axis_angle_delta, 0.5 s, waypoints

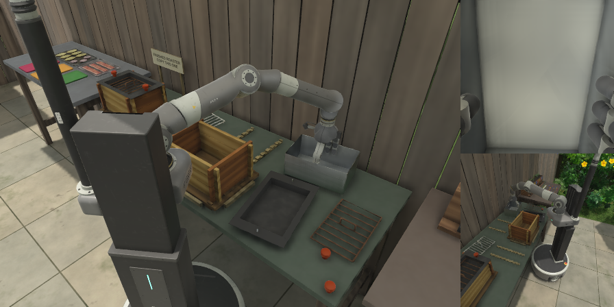R 486 -601 95, 0 0 -100, 90 -43 0, 127, tips 0 -77 177, 30 72 179, 0 73 180, -30 73 179. Base. Camera -753 -395 1016, 79 14 -59, 14 -99 -4

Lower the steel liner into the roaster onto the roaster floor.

position: 0.0 0.1 1.5; rotation: 0.80 0.60 0.06 0.8; gripper: 15.2; thumb: 0.0 -2.4 -0.9; index: 0.0 1.7 -0.5; middle: 0.0 1.6 -0.5; ring: 0.0 1.7 -0.5
base: 0.0 0.0 0.0
